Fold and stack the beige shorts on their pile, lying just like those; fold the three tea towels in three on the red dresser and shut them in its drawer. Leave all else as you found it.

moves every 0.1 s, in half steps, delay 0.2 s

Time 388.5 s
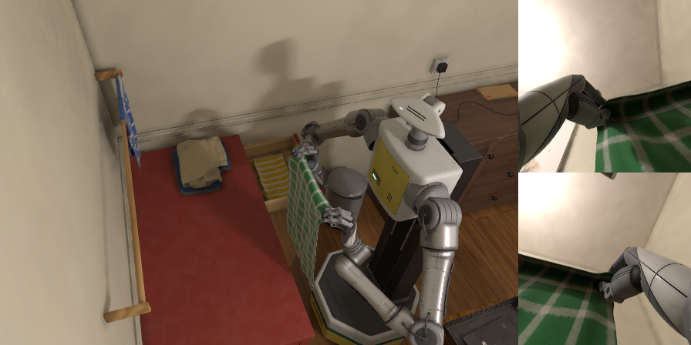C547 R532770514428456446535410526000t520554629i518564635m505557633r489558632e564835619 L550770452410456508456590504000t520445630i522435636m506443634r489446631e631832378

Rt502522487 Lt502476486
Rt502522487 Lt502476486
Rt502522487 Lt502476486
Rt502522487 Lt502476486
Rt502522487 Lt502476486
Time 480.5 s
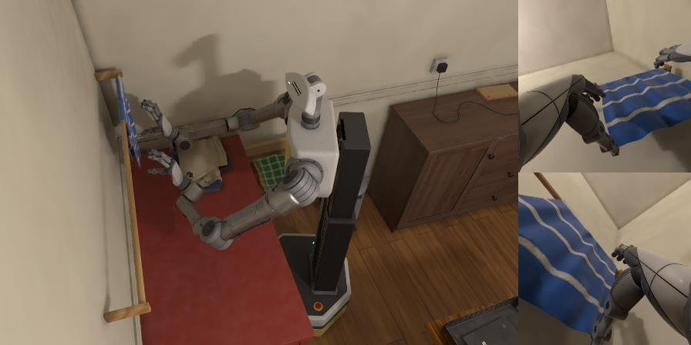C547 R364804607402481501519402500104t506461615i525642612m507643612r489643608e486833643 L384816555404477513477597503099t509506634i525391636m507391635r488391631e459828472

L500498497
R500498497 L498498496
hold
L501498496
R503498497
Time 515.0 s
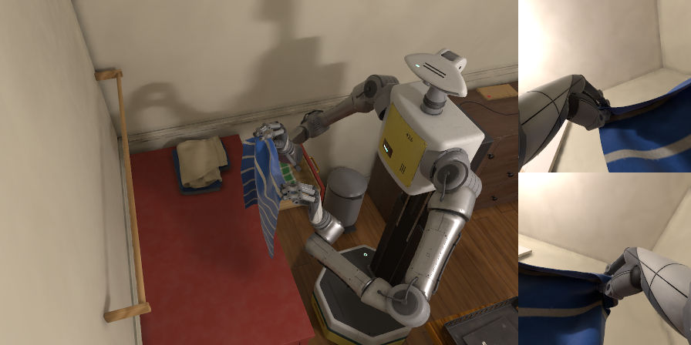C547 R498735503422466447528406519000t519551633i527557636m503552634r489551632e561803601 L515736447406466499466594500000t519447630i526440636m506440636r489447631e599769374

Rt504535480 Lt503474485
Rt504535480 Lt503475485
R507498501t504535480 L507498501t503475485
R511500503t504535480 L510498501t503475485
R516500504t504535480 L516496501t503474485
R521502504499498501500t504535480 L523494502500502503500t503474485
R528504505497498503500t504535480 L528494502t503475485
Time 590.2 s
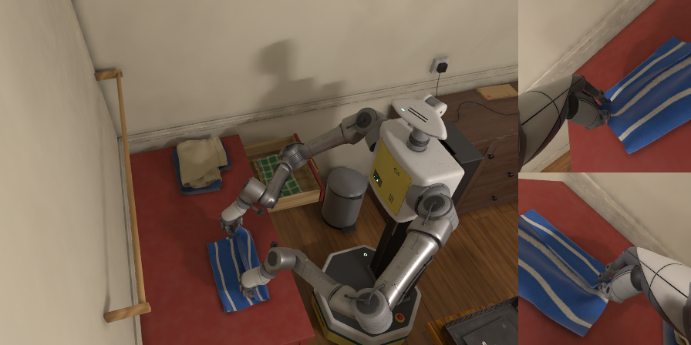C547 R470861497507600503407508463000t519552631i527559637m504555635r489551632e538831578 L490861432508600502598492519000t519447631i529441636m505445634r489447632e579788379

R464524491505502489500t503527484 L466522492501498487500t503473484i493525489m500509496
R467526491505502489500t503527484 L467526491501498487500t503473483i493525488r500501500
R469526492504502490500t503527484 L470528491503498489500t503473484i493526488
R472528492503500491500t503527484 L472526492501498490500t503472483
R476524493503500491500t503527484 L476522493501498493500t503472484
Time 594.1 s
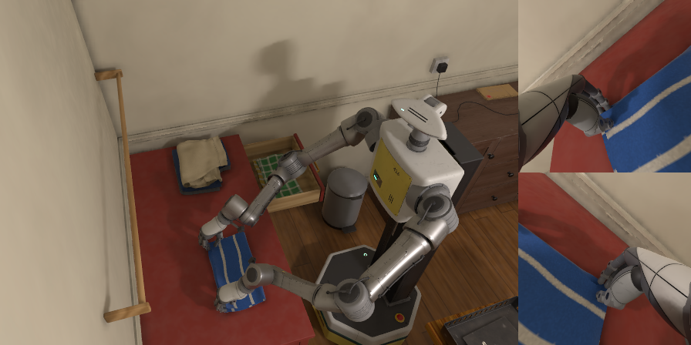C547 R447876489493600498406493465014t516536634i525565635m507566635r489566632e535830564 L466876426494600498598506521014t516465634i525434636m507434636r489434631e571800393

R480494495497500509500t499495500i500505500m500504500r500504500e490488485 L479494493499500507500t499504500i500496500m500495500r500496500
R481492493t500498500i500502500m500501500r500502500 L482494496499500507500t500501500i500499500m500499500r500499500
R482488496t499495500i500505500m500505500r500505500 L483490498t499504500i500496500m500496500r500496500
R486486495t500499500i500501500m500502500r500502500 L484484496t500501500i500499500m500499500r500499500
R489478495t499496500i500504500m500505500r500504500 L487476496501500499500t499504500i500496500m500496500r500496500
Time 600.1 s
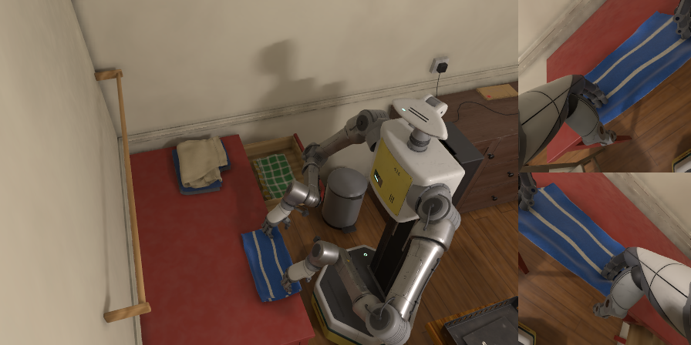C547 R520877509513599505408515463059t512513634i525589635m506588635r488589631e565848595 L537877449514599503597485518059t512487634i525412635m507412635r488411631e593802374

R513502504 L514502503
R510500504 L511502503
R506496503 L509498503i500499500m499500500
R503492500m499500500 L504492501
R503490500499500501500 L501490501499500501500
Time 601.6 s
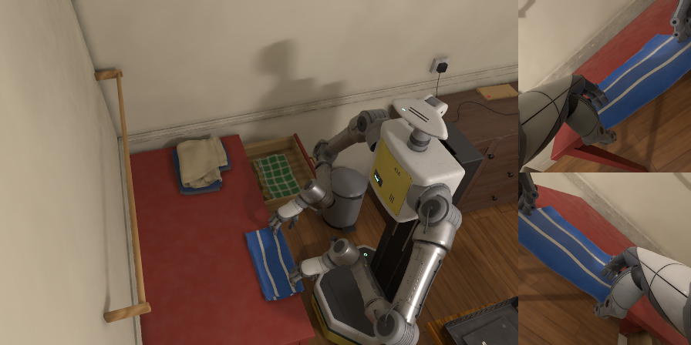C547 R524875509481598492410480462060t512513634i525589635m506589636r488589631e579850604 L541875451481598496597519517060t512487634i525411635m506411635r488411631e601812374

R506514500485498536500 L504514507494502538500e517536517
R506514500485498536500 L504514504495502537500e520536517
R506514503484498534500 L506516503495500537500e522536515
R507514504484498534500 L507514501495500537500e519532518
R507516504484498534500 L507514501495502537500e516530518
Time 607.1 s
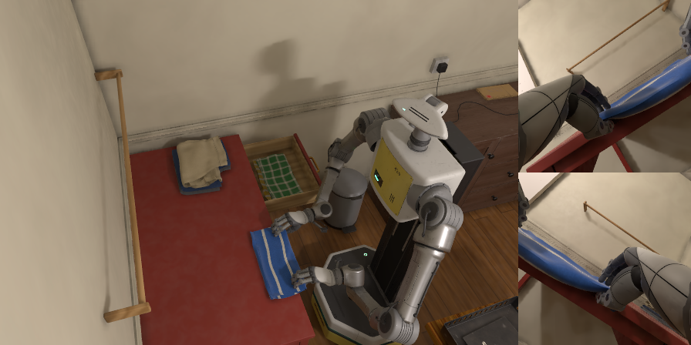C547 R519882508425558467447418477021t516534633i524570635m506572635r489571632e599853610 L535882451419557489557582508022t516467633i525430635m506429635r489431632e610833385

R504498501t500500501i500498501m500496500r500498500 L506498500t500498500i500504500m500504500r500503500
R504498501m500495500 L506498500t500501501i500502501m500503501
R504498504t501504500i500496500m500495500r500496500 Lt501496500i500504500m500504500r500503500
R504498504i500496500m500495500 L506498500i500504500m500505500r500503500
Rt501504500i500495500m500495500r500496500 Lt501496500i500505500m500505500r500504500
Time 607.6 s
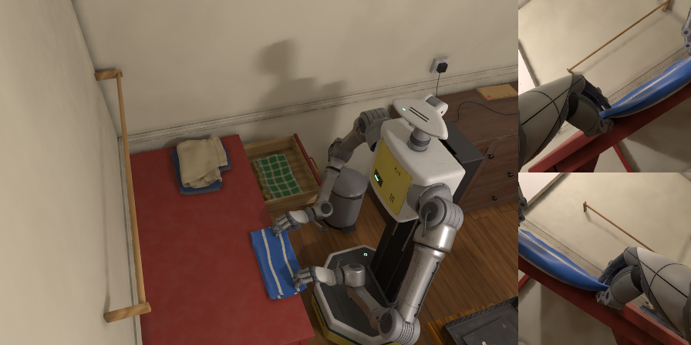C547 R519882508425557467448418477016t516535634i524567636m506568635r489566632e599853610 L536882451419557489557582508017t516466634i525433635m506432635r489434632e611832385

R504498501t501511497i500494498m500497499r500495500 L506498500t500496499i500503500m500501500r500504500
R504496501t503525490i498486494m500493497r500495500 L504496501t502481493i498511496m500505498r500505500
Rt505536481i497479490m500489494r500495500 L503494500t504468485i497518492m500509495r500505500
R501496501t504533482 Lt504466483i497520491m500511495
Rt504532483m499490496 Lt504468483
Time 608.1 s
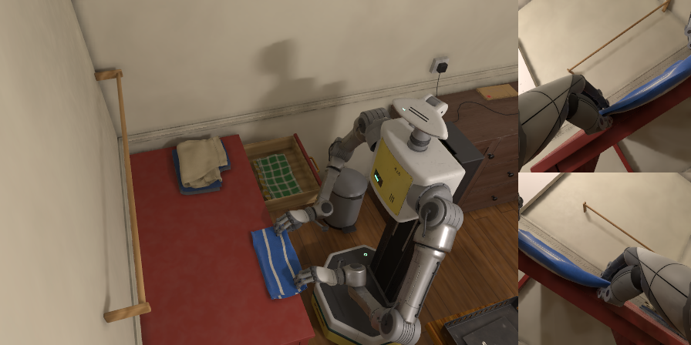C547 R520881509425557467448418477002t517543633i525562635m506562635r489560632e600853611 L537881451419557489557582508004t517458633i525439635m506437635r489439632e611832384

Rt504532483i492482492r500491496 Lt504468483
R503502500t504533483i491482492m499488495r500490496 L501502501t504468483m499511495r500509496
Rt504533483i493480492 Lt504468483
Rt504532483i498477490 Lt504467483
Rt504532483 Lt504467483m499512495
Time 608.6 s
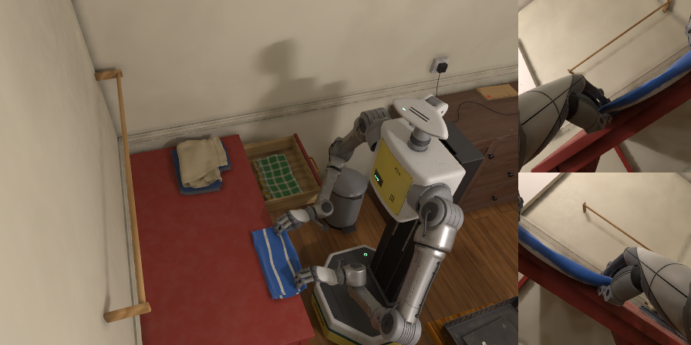C547 R520881509425557467448418477000t518545632i523562635m506561635r489557631e600853611 L537880450419557489556582508000t518455632i528440635m507438635r488440632e611832384

Rt504534482i491479490m498487494 Lt504467483i493520491r501506498
Rt504534482 Lt504467483
Rt504534482i490480491 Lt504467482
Rt504535481 Lt504466482m499514494
Rt504535481 Lt504466482
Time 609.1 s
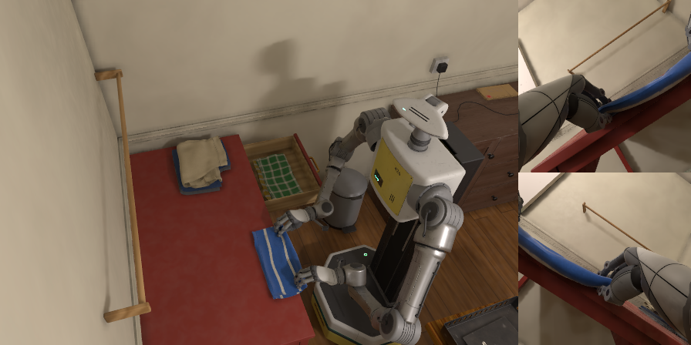C547 R520881509425557467448418477000t518544633i532559635m506563636r488557631e600853611 L537880451419557489556582508000t518455633i531442634m507437635r489443632e611832384

R500498500t504535481 L501500499t504466482
R500494500t504535481 L501494499500498497500t504466482e493494499
R499486501501500499500t504535481 L500486500t504466482
R499476501501500496500t504535481 L499476499501500496500t504466482
R499464501503500494500t504535481 L499464499503500494500t504466482i490518492r500505498
R497454500503500494500t504535481 L497454497501500493500t504466482
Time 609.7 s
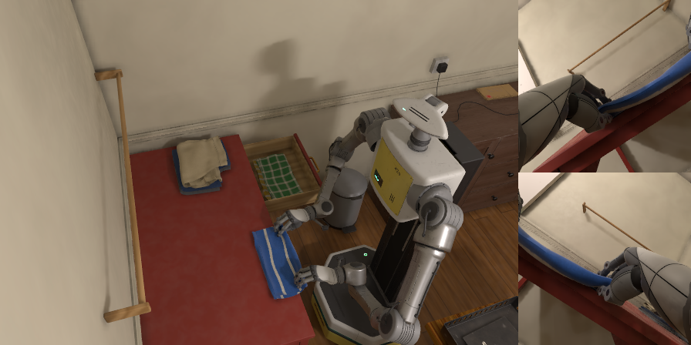C547 R520879509425558467447418476000t518544633i531558635m506562636r488556631e600853611 L537879450419558488557582508000t518455633i531442634m506438636r489444631e610831384

R493448499504500493500t504535481 L494448497500500492500t504466482e488468478
R490444499504500490500t504535481 L491444497501500490500t504465482e485464478
R490440499505500489500t504535481 L490442496501500487500t504465482m499514494r500502499e488464478
R490440499505500489500t504535481 L489442497501500487500t504465481e488464478
R490440499505500489500t504535481 L490440496503500489500t504465481i490519491e488464480
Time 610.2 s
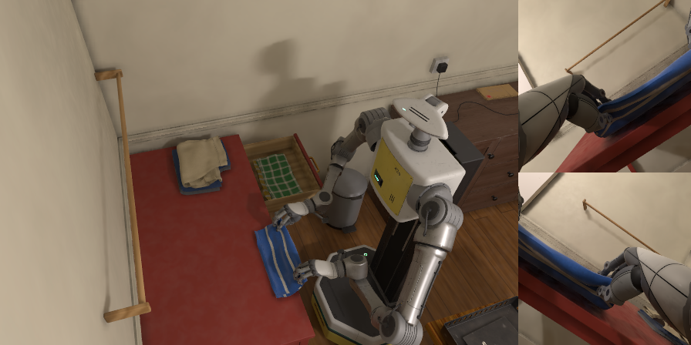C547 R518868509430564468441423474000t518544633i531558635m506562636r488556631e602853611 L535867450424564489564577509000t518455633i531442635m506438636r489448630e608824379

R490440499504502490500t504535481 L490440496503500489500t504465481e487464482
R493440499505502489500t504535481 L491440497501500487500t504465481m500514493e486464483
R494440497505500489500t504535481 L494442497501500487500t504465481i493523489e486464486
R494442497507500490500t504535481 L494442497501500487500t504466481e484462488
R494448500507502490500t504535481 L496448499501500490500t504465481e484466490
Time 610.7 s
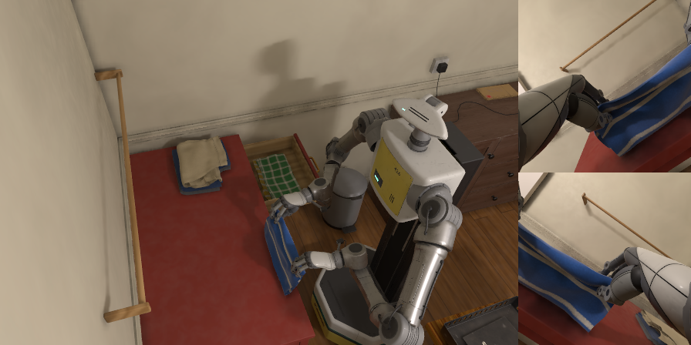C547 R515852508438573472433432470000t518544633i531558635m506562636r488556631e593852610 L532852449433574491573568510000t518455633i526439636m506439636r489449629e605814373

R497456500505500491500t504535481 L496456499500498492500t504465481e484472493
R497464500504500493500t504535481 L497464500501500493500t504465481
R499472501503500494500t504536481 L500472500500500494500t504465481
R501480501t504536481 L500480500500500497500t504465481
R501488501t505536481m500486493 L500490500t504465481
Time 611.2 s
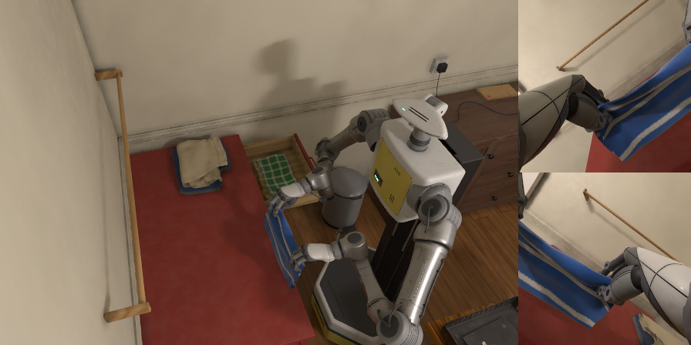C547 R514840507445580475427440467000t518544633i531558635m506562636r488556631e580850607 L531840449440580492579560511000t518455633i527440636m507439636r489449629e601806371

Rt505536481 L503496500t504465481
Rt505536481 Lt504465481
Rt505536481 Lt504465481
Rt505536481 Lt504465481
Rt505536481 Lt504465481
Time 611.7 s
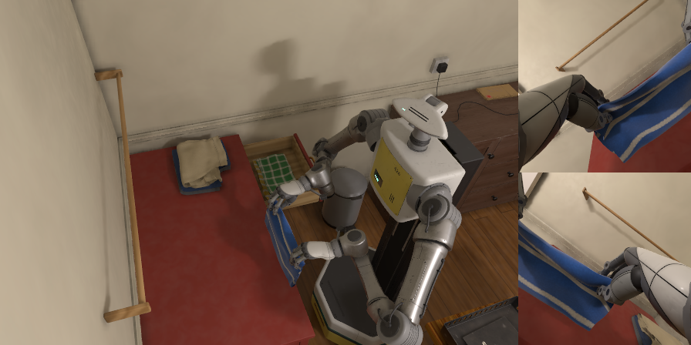C547 R514838507446581476427441467000t518544633i532559635m506562636r488556631e578849606 L531838449442581492580559511000t518455633i527440636m507439636r489449629e601805370

Rt505536481 Lt504465481
Rt505536481 Lt504465481
Rt505536481 Lt504465481
Rt505536481 Lt504465481
Rt505536481 Lt504465481
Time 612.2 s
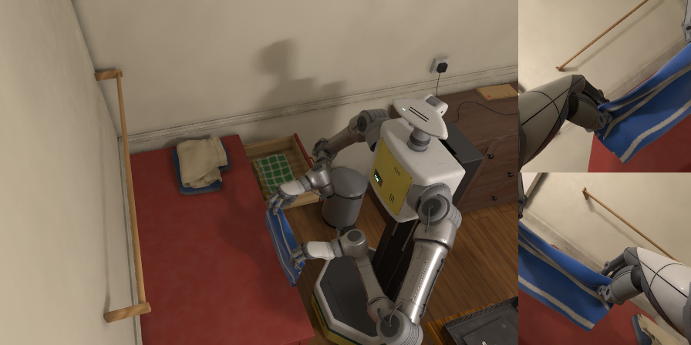C547 R514838507446581476426441467000t518544633i532559635m506562636r488556631e578849606 L531838448442581492580559511000t518455633i527440636m507439636r489449629e601805370

Rt505536481 Lt504465481
Rt505536481 Lt504465481
Rt505536481 Lt504465481
Rt505536481 Lt504465481
Rt505536481i489480491 Lt504465481
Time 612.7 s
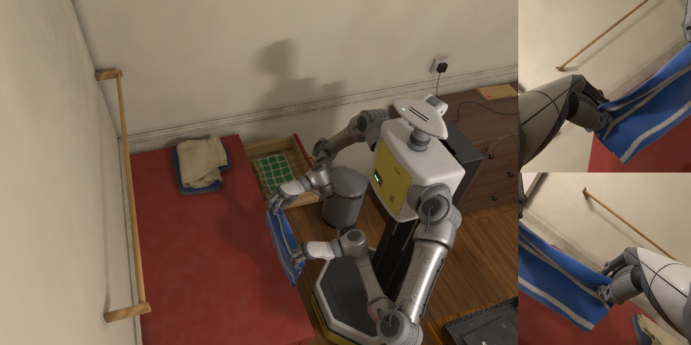C547 R514838507446581476426441467000t518544633i532559635m506562636r488556631e578849606 L531838448442581492580559511000t518455633i527440636m507439636r489449629e601805370

Rt505536481 Lt504465481
Rt505536481 Lt504465481
Rt505536481 Lt504465481
Rt505536480 Lt504465481
Rt505536480 Lt504465481
Rt505536481 Lt504465481 B500498495
Rt505536481 Lt504465481 B499492484
Rt505536481 Lt504465481 B497484470
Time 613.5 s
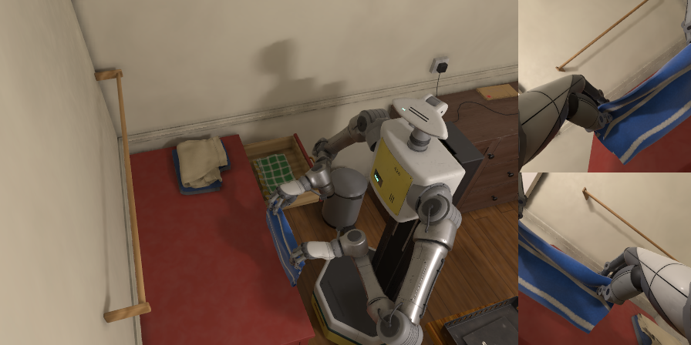C547 R514838507446581476426441467000t518544634i532558635m506562636r488556631e578849606 L531838448442581492580559511000t518455633i527440636m507439636r489449629e601805370

Rt505536480 Lt504465481 B496476456
Rt505536480 Lt504465481 B495470444
Rt505536480 Lt504465481 B493466435
R503500503500500500500t505536481 Lt504465481 B492463429
Rt505536481 Lt504465481 B492462427
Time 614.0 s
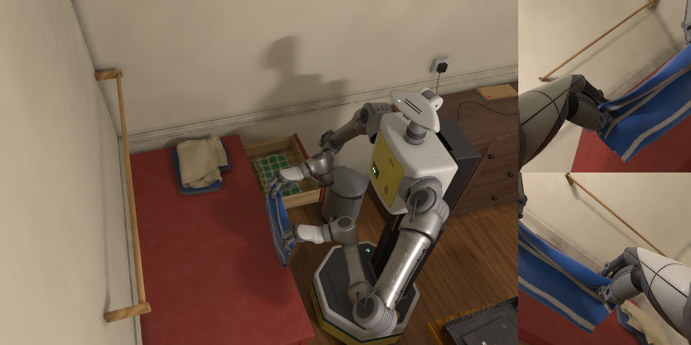C547 R513838534443581483423441476000t518544634i532558635m506562636r488556631e590849624 L523838473441581499581559501000t518455633i527440636m507439636r489450629e582805387

Rt505536481 Lt504465481 B493463428
Rt505536480 Lt504465481 B493464431
Rt505536480 Lt504465481 B494468438
Rt505536480 Lt504465481 B495473448
R501496496t505536481 Lt504465481 B496479460
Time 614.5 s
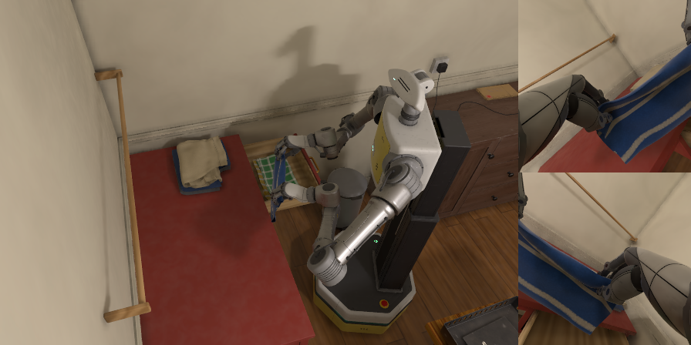C547 R524838589441581498419441498000t518544634i532558635m506562636r488556631e621849654 L517838528443581515578559480000t518455633i527440636m507439636r489450629e551805429

Rt505536481 Lt504465481 B498487475
Rt505536480 Lt504465481 B499495489
Rt505536480 Lt504465481
Rt505536480 Lt504465481
Rt505536481 Lt504465481
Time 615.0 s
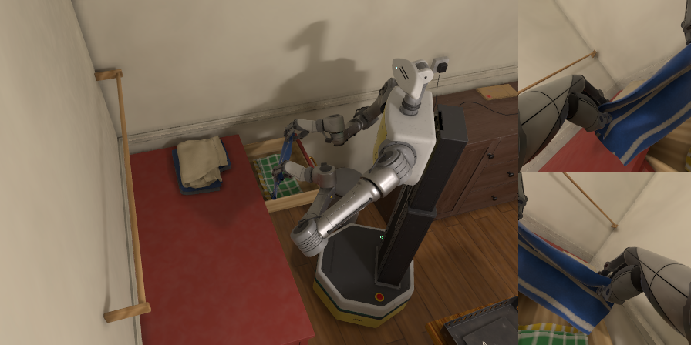C547 R534838614441581505420441508000t518544634i532558636m506562636r488556631e638849666 L519838554445581522575559470000t518455633i527440636m507439636r489450629e541805451

Rt505536481 Lt504465481
Rt505536480 Lt504465481
Rt505536480 Lt504465481
Rt505536480 Lt504465481
Rt505536481 Lt504465481
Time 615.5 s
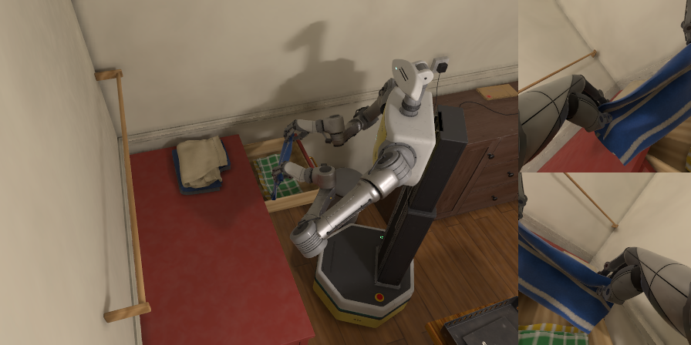C547 R533838613441581506420441508000t518544634i532558636m506562636r488556631e638849666 L519838553445581522575559470000t518455633i527440636m507439636r489450629e541805451

Rt505536481 Lt504465481
Rt505536480 Lt504465481
Rt505536480 Lt504465481
Rt505536480 Lt504465481
Rt505536481 Lt504465481
R499498501t505536481 L501498501t504465481
R490498504500498500500t505536480 L497498503500498500500t504465481
R480498509500494497500t505536480 L494498506499496499500t504465481
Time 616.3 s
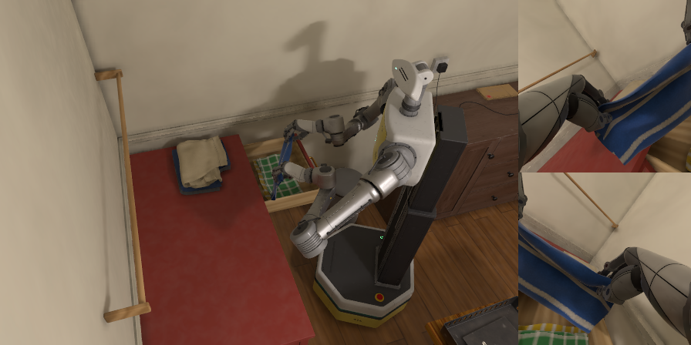C547 R533838613441581506420441508000t518544634i532558636m506562636r488556631e638849666 L519838553445581522575559470000t518455633i527440636m507439636r489450629e541805451

R473498513500492497500t505536480 L490498510500496497500t504465481
R464500521500492497500t505536481 L486500514500494497500t504465481
R455502524500490497500t505536481 L483500517498490496500t504465481
R448500528500486494500t505536481e466458545 L484502523497488494500t504465481
R444502532500486494500t505536480e464452549 L484502529497490494500t504465481
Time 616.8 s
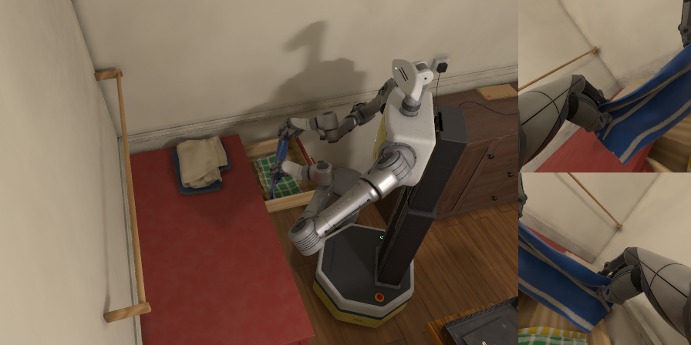C547 R526838616443582503418443503000t518544634i532558635m506562636r488556631e634846670 L516838556446582519578557473000t518455633i527440636m507439636r489450629e539806454

R444504535498486496500t505536480 L485504530498490496500t504465481
R446504534498484496500t505536481 L487506531498488496500t504465481e485512550
R448504534500484494500t505536481 L489508531497488494500t504465481e486512555
R451508536501486493500t505536481 L489508534498488493500t504465481e488514555
R453514538501486490500t505536481 L491514536500486492500t504465481e493520557
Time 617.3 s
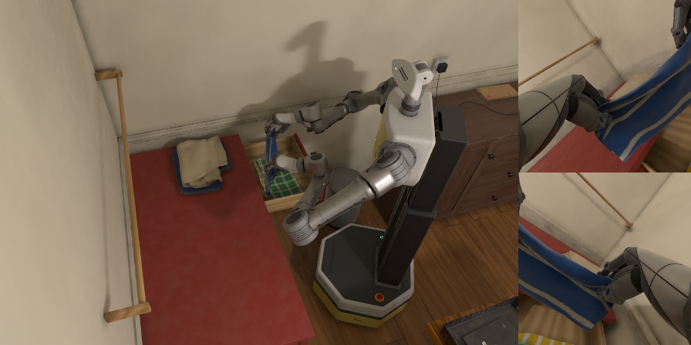C547 R511840624448585495415447491000t518544634i532558635m506562636r488556631e626834681 L511840563449585512583553481000t518455633i527440636m507439636r489450629e535810466

R453520538501486490500t505536481 L492520537498486490500t504465481
R457526536501488490500t505536481 L494526538498486490500t504465481
R463528533503490491500t505536481 L495528537500488492500t504465481
R471524527501492493500t505536481 L498526531498490493500t504465481
R478520523500494494500t505536481 L499522524500492494500t504465481
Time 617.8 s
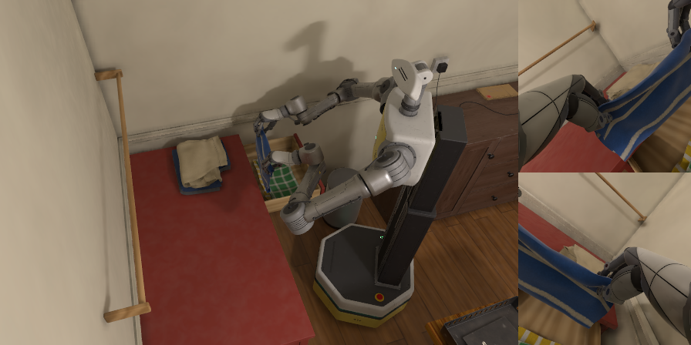C547 R498846633456590491413455480000t518544634i532558635m506562636r488556631e618822689 L508846574456590505589545491000t518455633i527440636m507439636r489450629e534815482

R486514517501494496500t505536481 L500516517500496497500t504465481
R490508510t505536481 L502510510500498497500t504465481e499500516
R496502504t505536481 L502504504t504465481
Rt505536481 Lt504465481
Rt505536481 L503498497t504465481
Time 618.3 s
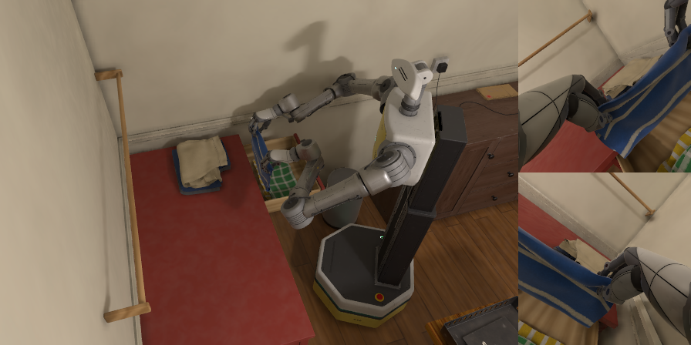C547 R493851638461591489412459475000t518544634i532558635m506562636r488556631e614816691 L508851579459591502591541496000t518455633i527440636m507439636r489450629e535819490

Rt505536481 Lt504465481
Rt505536481 Lt504465481
Rt505536481 Lt504465481
Rt505536481 Lt504465481
Rt505536481 Lt504465481
Rt505536481 Lt504465481
R501498499t505536481 Lt504465481
R501502499501498499500t505536481 L501502499500498500500t504465481
R499508499t505536481 L503508500t504465481
R496512502500498497500t505536481 L503514503500498497500t504465481
R494518503501498496500t505536481 L504520504500498494500t504465481
